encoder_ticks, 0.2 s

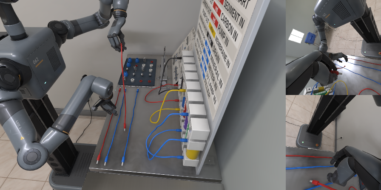R joints 27 41 -40 131 67 -94 -76, 418 -60 107, 43 1 -90, -73 60 -33, 29, tips 17 25 123, 26 70 125, 6 70 125, -15 70 121. L joints 57 68 -19 122 120 -91 -59, 460 127 385, 35 -7 -93, 53 84 14, 3, tips 16 -40 123, 25 -61 125, 6 -58 125, -13 -51 120. Torso joints 768. Base. Camera 663 -668 791, -10 74 -67, 99 10 -3
2353,2512,1595,3537,2811,979,1178,29,17,25,123,26,70,125,6,70,125,-15,70,121,2700,2821,1835,3431,3411,1007,1377,3,16,-40,123,25,-61,125,6,-58,125,-13,-51,120,768,0,0,2048

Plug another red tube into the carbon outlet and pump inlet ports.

2353,2512,1596,3537,2811,979,1179,29,17,24,123,25,70,125,6,70,125,-15,70,121,2700,2821,1835,3432,3411,1008,1377,0,19,-57,116,24,-48,119,6,-52,121,-13,-51,119,768,0,0,2048
